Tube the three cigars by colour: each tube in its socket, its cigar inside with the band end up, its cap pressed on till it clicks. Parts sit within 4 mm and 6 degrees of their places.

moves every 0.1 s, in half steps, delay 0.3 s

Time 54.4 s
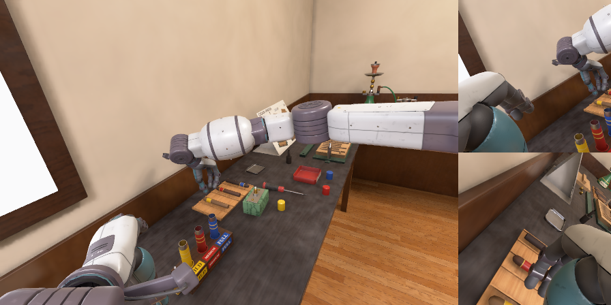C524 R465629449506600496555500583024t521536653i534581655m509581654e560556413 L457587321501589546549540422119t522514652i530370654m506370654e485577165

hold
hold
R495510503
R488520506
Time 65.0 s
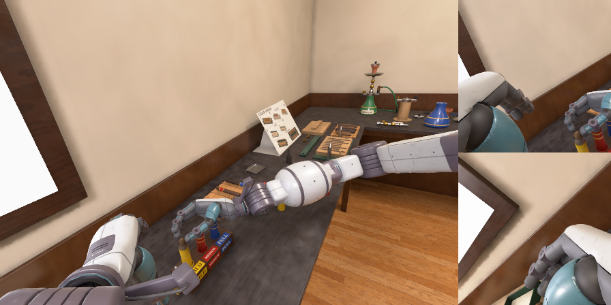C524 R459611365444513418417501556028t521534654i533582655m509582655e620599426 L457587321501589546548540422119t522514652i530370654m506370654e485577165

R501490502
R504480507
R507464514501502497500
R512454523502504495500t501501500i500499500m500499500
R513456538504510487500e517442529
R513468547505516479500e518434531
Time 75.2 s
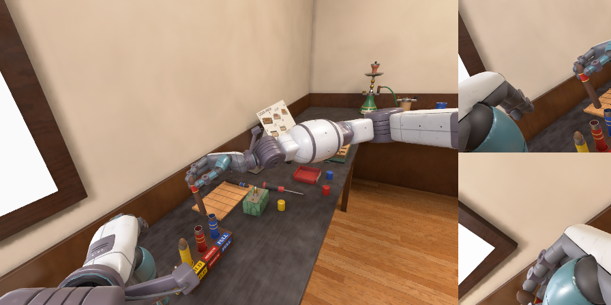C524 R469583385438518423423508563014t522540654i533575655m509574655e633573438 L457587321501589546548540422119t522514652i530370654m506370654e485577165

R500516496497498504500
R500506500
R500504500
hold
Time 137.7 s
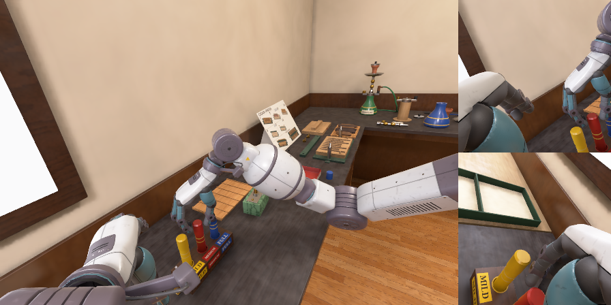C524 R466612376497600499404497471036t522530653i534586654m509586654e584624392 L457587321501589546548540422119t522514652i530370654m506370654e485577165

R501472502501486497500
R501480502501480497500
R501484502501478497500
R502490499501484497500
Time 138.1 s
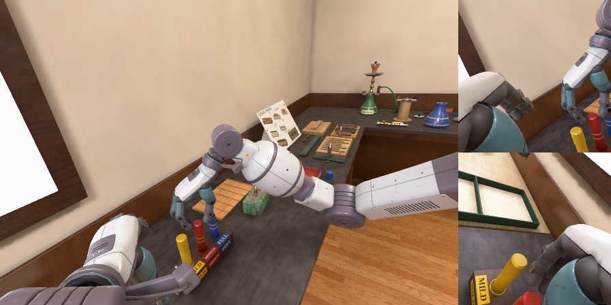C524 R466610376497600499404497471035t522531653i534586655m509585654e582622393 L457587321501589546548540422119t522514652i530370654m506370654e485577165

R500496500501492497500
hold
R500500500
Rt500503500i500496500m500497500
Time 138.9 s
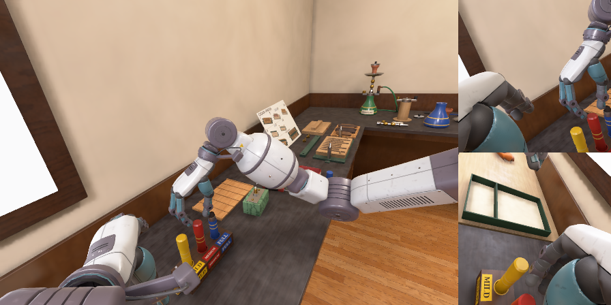C524 R467605376500600501410500456032t522532653i534583655m509584654e579617396 L457587321501589546548540422119t522514652i530370654m506370654e485577165

Ri500494500m500495500
Rt499504500i500494500m500495500
Rt499504500i500494500m500495500
Rt500504500i500494500m500495500
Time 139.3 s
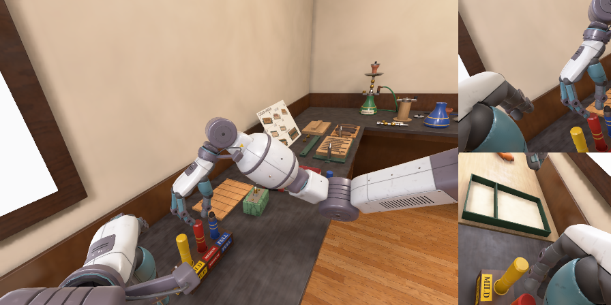C524 R467605376500600501410500456020t522537653i534576655m509578654e579617396 L457587321501589546548540422119t522514652i530370654m506370654e485577165

Rt500504500i500494500m500495500
Rt500504500i500494499m500495500
Rt500504500m500495500
Rt500504500i500498500m500495500
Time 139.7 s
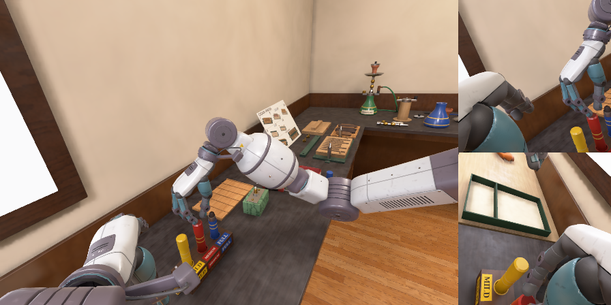C524 R467605376500600501410500456009t521541653i534569655m509572654e579617396 L457587321501589546548540422119t522514652i530370654m506370654e485577165

Rt500505500
Rt500505500
Rt500505500
Rt500504499i499498499m500498499
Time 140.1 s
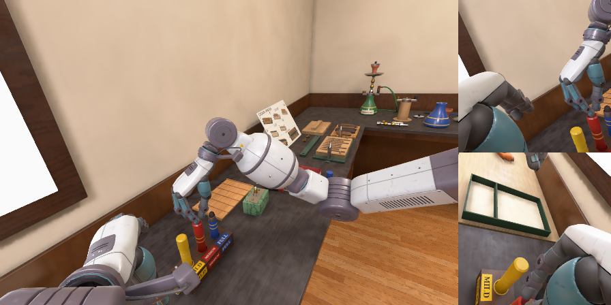C524 R467605376500600501410500456000t522546653i534564655m509566655e579617396 L457587321501589546548540422119t522514652i530370654m506370654e485577165

Rt502517493i498491496m499491495
Rt503527488i496486494m498487493
Rt503524490i497488495m498489494
R500502500t502515494i498492497m499493497
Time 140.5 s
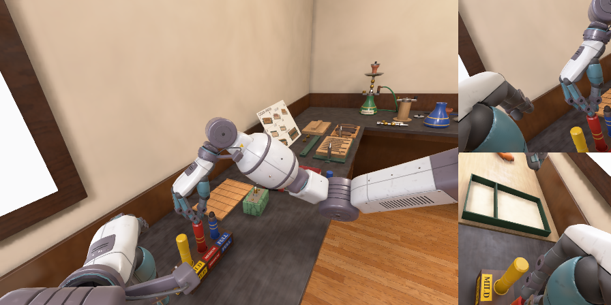C524 R467605376500600501410500456000t522550653i534564655m509565655e579617396 L457587321501589546548540422119t522514652i530370654m506370654e485577165

R500508500t501507497i499496498m500497499
R500516500t500500499i500500499m500501501
R500520500t500499500i500501500
R501522502t500499500m500501500
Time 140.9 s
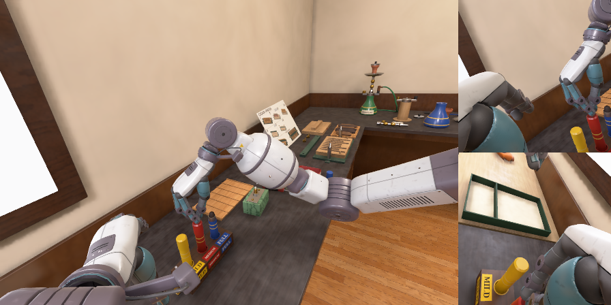C524 R467605376500600501410500456000t521553652i534562654m508562653e579617396 L457587321501589546548540422119t522514652i530370654m506370654e485577165

R501528502
R499530503
R499530503
hold
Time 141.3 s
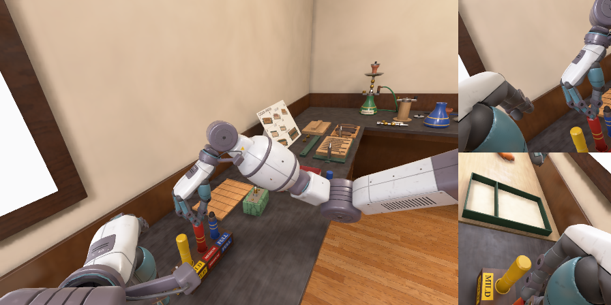C524 R467607376499600500410500456000t521550652i533562653m508563653e580618395 L457586321501589546548540422119t522514652i530370654m506370654e485577165

R500524504
R500510504t502517494i499496499m500494497
R500490504t505533485i497488495m499486493
R499470503t504527488i498491496m499490494
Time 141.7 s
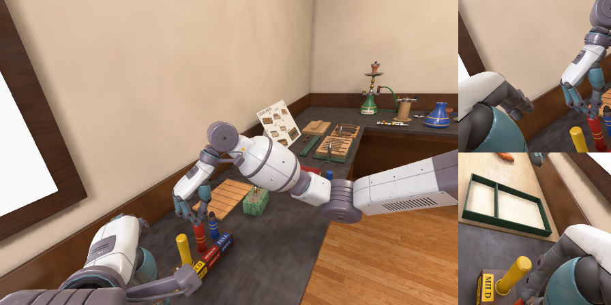C524 R467608375499600500410499456000t521549652i533560653m508562653e581619395 L458586321501589546548540422119t522514652i530370654m506370654e485577165

R498452501t502505496i500506500m500505499
R499456498t500482501i501522502m501522501
R502478499t500473502i500525501
Ri500521500m501521502
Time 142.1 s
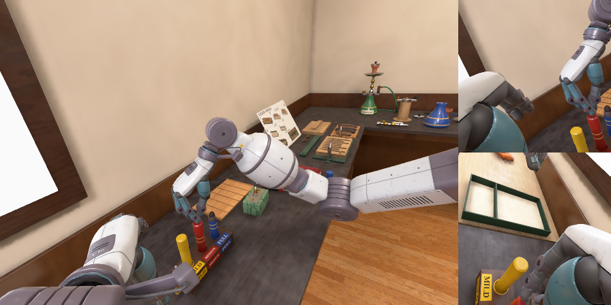C524 R467604376500600500410500456000t521554651i534561654m508562653e579617396 L457587321501589546548540422119t522514652i530370654m506370654e485577165

Ri499510500m500511501
Rt500495501i499504500
R499500498
R503498501
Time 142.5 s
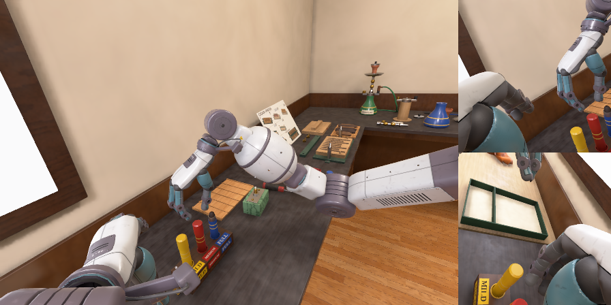C524 R467599376500600501410500456032t521532653i535585655m509583654e577614397 L457587321501589546548540422119t522514652i530370654m506370654e485577165

R511490508500498500500
R526482520500496500500
R548474540500494500500
R570474556500490500500
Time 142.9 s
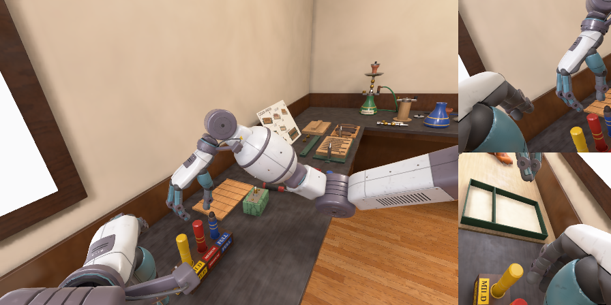C524 R467599376500600501410500456042t521527653i534589655m509589655e577614397 L457587321501589546548540422119t522514652i530370654m506370654e485577165

R582480566500488500500
R588488569499488498500
R589494571499488498500
R589500571499486498500e589484555
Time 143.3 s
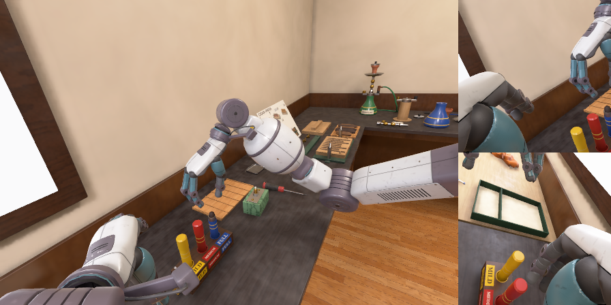C524 R478594385499600501413500451042t521527653i534589655m509589655e583613402 L457587321501589546548540422119t522514652i530370654m506370654e485577165

R592504572499486498500e601476560
R593504574499488498500e609464563
R592508572499488498500e605472549
R590510573499486498500e607466546
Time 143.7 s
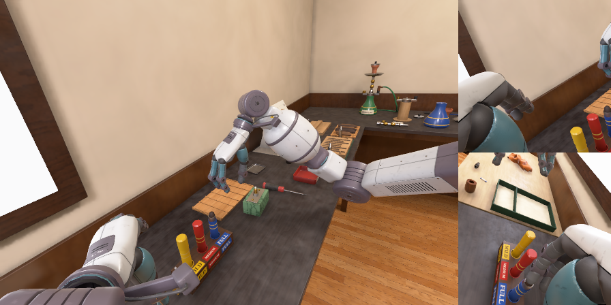C524 R497593400499600501418500443042t521527653i534589655m509589655e599612411 L457587321501589546548540422119t522514652i530370654m506370654e485577165

R589514571499486498500e606464539
R590512573499488498500
R590514573499488498500e591476518
R589516571499486498500e597460522
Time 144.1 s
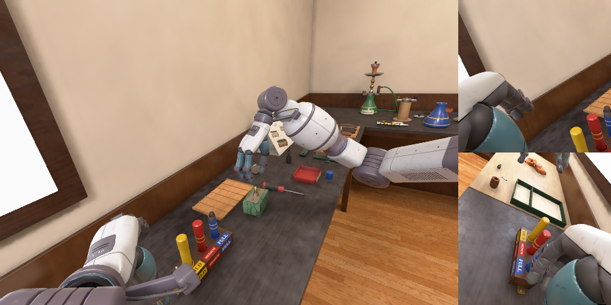C524 R516595415499600501424500435042t521527653i534589655m509589655e621606422 L457587321501589546548540422119t522514652i530370654m506370654e485577165

R589516571499488498500e595458518
R589518571499488498500
R588520569499488498500
R588520569499486498500
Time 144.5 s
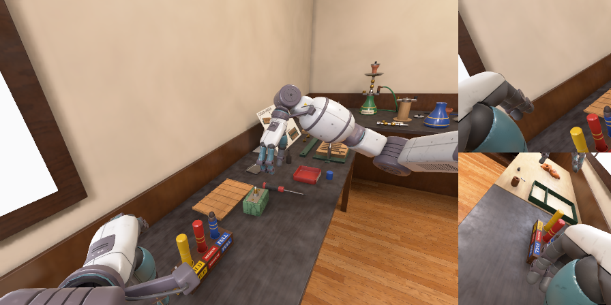C524 R535598430500600501430500428042t521527653i534589655m509589655e642599428 L457587321501589546548540422119t522514652i530370654m506370654e485577165

R589522571499486498500e578450507
R589524571500488500500e575446506
R589522571502488499500
R587526567501488497500
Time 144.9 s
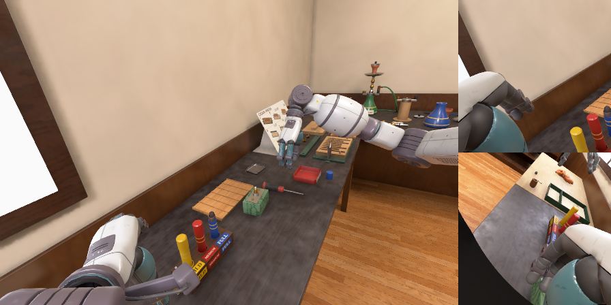C524 R554602444499600500437500422042t521527653i534589655m509589655e659593429 L457587321501589546548540422119t522514652i530370654m506370654e485577165

R583528569501488497500e547460500
R583530567501488497500e546452501
R582530566500488500500
R583532565500488500500
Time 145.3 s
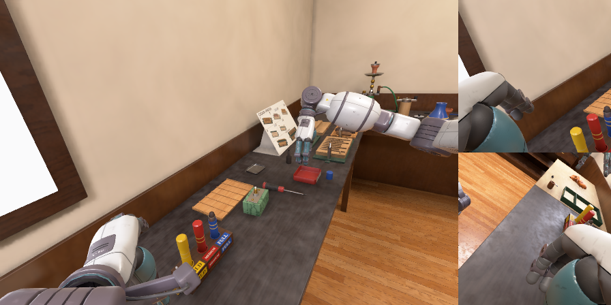C524 R572607459499600500444500417042t521527653i534589655m509589655e673584429 L457587321501589546548540422119t522514652i530370654m506370654e485577165

R581540564502488499500
R578544563501488497500e516478501
R571554558501490497500e511476503
R563558551501492497500
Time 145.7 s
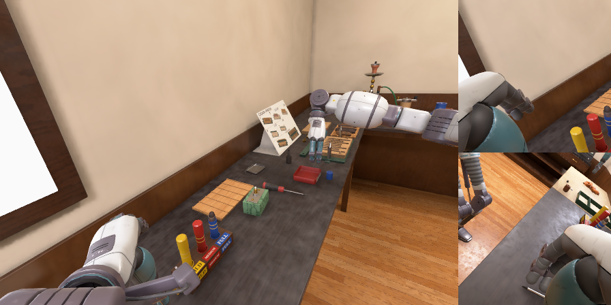C524 R588613471499600500451499413042t521527653i534589655m509589655e681576428 L457587321501589546548540422119t522514652i530370654m506370654e485577165

R543560534502494499500
R524556519502496499500
R508540507
R500524500
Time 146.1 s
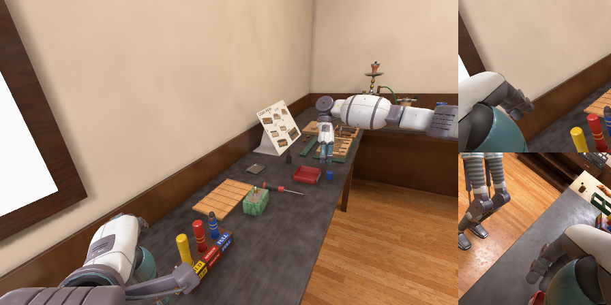C524 R604626485499600500458499409042t521527653i534589655m509589655e684573429 L457586321501589546548540422119t522514652i530370654m506370654e485577165

R499510498
hold
hold
hold
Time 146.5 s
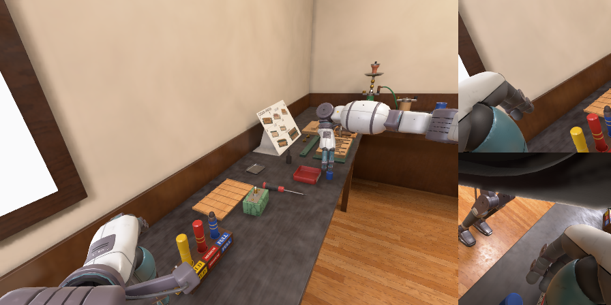C524 R606633486499600500460500409042t521527653i534589655m509589655e683575428 L457587321501589546548540422119t522514652i530370654m506370654e485577165

R508506498
R516514496
R519522497
R516528496
R508530498497500499500
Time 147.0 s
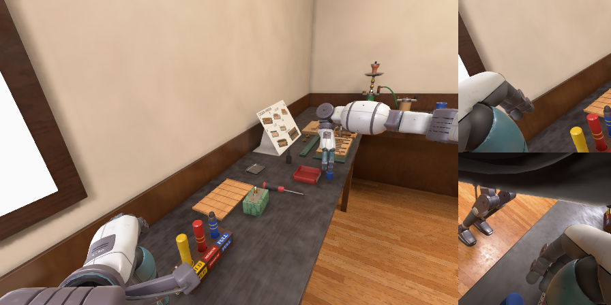C524 R607634486500600501459500409042t521527653i534589655m509589655e684575428 L457587321501589546548540422119t522514652i530370654m506370654e485577165

R502530499
R500528500500500500500
R500520500
R500510500
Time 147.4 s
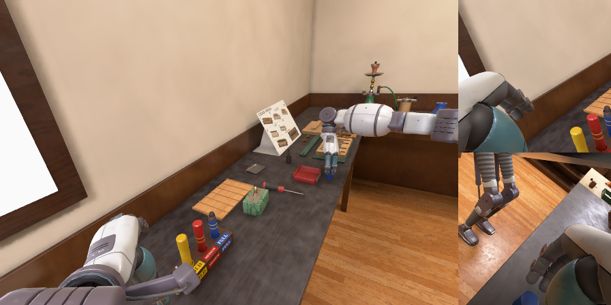C524 R610639485500600500459500409042t521527653i534589655m509589655e686575427 L457587321501589546548540422119t522514652i530370654m506370654e485577165

R500502500
hold
Rt500504500i500498500m500498500
Rt500507500i500494500m500495500
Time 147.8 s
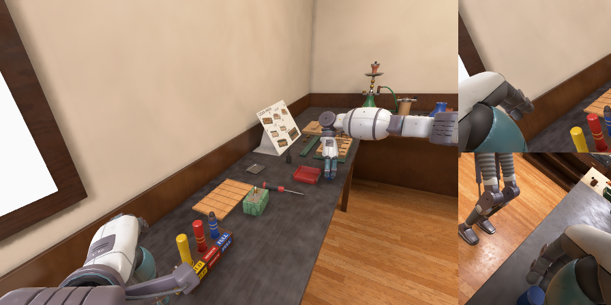C524 R610643485500600500459500409042t521527653i534589655m509589655e685577427 L457587321501589546548540422119t522514652i530370654m506370654e485577165

Rt500507500
Rt500506500i500494500m500495500
Rt500505500i500494500m500495500
Rt500504500i500494500m500495500
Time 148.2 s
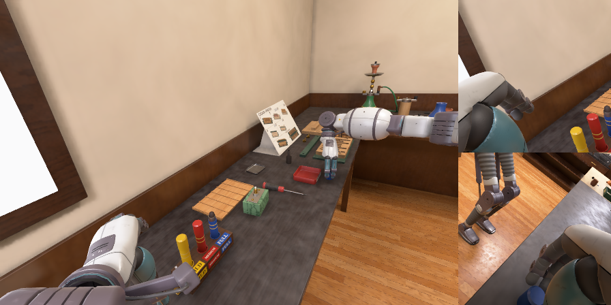C524 R610643485500600500459500409034t522531654i534586655m509586655e685577427 L457587321501589546548540422119t522514652i530370654m506370654e485577165

Rt500505500i500494500m500495500
Rt500500499i500499500m500498500
Rt501508498i499496499m500497499
Rt501517495i499493497m500494497
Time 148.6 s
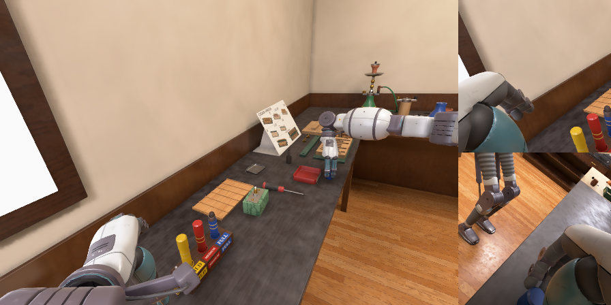C524 R610643485500600500459500409024t522536654i534579655m509581655e685577427 L457587321501589546548540422119t522514652i530370654m506370654e485577165

Rt502523493i498489496m500491496
hold
Rm499490496
hold
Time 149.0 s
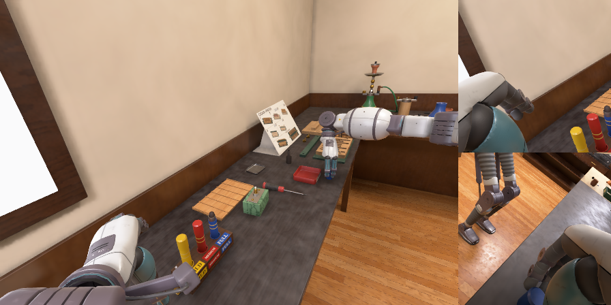C524 R610643485500600500459500409020t521538653i534578655m509579654e685577427 L457587321501589546548540422119t522514652i530370654m506370654e485577165

hold
R500494500
R500482500
R500460500
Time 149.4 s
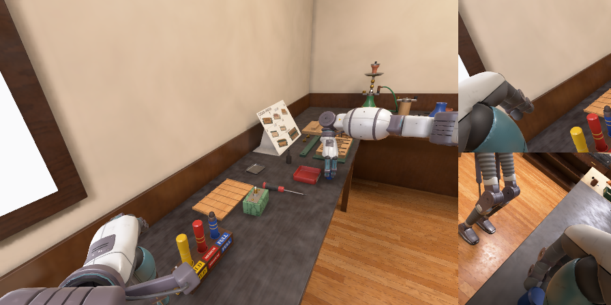C524 R610643485500600500459500409019t521539653i534578654m508579654e685577427 L457587321501589546548540422119t522514652i530370654m506370654e485577165

R496442497
R485428488500502500500
R469428475499506498500
R446436461499510498500
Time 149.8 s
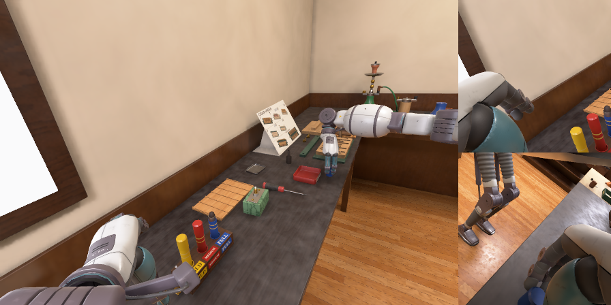C524 R610638485500600500459500409019t521539653i534578654m508579654e686575427 L457587321501589546548540422119t522514652i530370654m506370654e485577165

R426452448498514501500
R415464441499516503500
R413470437499516503500
R412472435498516501500
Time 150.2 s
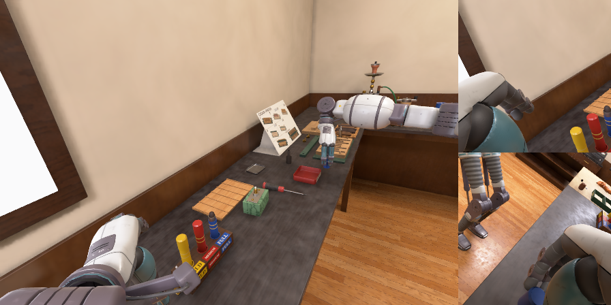C524 R602623479501600500455501411019t521539653i534578654m508579654e687571428 L457587321501589546548540422119t522514652i530370654m506370654e485577165

R410474436498516501500
R410476436501516502500e471530504
R410478436501516502500e466532504
R408480435499516503500
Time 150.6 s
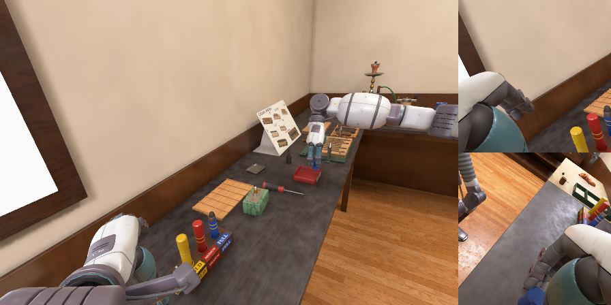C524 R583617466501600500445501417019t521539653i534578654m508579654e685572428 L457587321501589546548540422119t522514652i530370654m506370654e485577165

R404478433499518503500
R403480431499518503500
R403480431499518503500
R403482431499518503500
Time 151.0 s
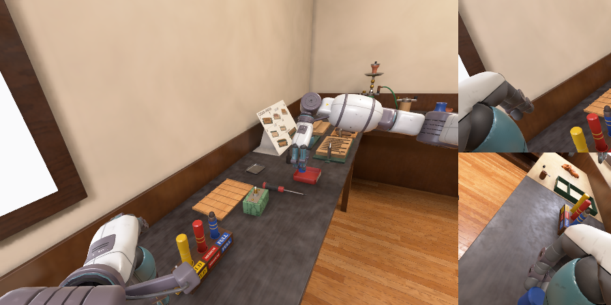C524 R567612454501600501436501423019t521539653i534578654m508579654e677578429 L457587321501589546548540422119t522514652i530370654m506370654e485577165

R403482431500518500500
R403482431500518500500
R403482431499518503500
R403484431499518503500
